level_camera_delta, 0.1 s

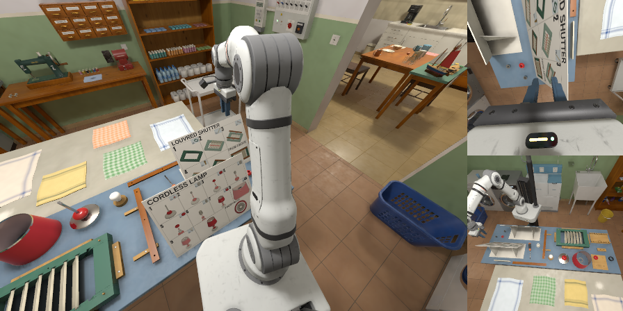R -36 408 629, 1 100 -1, -53 1 85, 26. Base. Camera 772, 0 75 66, 100 0 0

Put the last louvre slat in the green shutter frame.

R505496497501500500500 B523501543
